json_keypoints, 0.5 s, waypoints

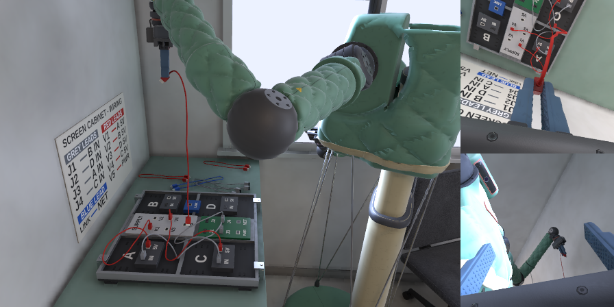R 243 -186 1179, 20 47 86, 98 -15 -14, 110. L 488 556 1490, 5 2 -100, -58 81 -1, 11. Base. Camera -109 1272 1664, 44 -80 -41, -87 -48 1
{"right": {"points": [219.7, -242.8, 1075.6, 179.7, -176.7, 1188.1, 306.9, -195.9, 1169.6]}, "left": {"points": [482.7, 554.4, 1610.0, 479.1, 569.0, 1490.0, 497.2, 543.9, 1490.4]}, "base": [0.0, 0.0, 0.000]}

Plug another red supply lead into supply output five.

{"right": {"points": [220.8, -244.2, 1074.9, 180.8, -178.4, 1187.5, 308.0, -197.6, 1168.9]}, "left": {"points": [478.6, 570.0, 1609.6, 476.0, 579.3, 1489.6, 488.6, 563.8, 1489.8]}, "base": [-0.1, 0.1, 0.001]}
